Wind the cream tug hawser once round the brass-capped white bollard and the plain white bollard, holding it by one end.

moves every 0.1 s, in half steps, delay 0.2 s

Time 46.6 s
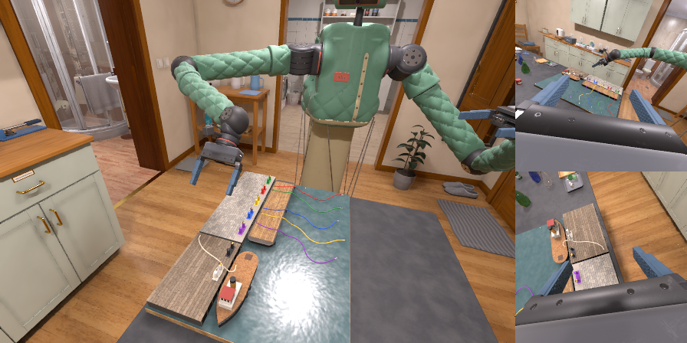C530 R470596389472571436409500541110e423535533 L641545395400507499499497600110e746615484

done
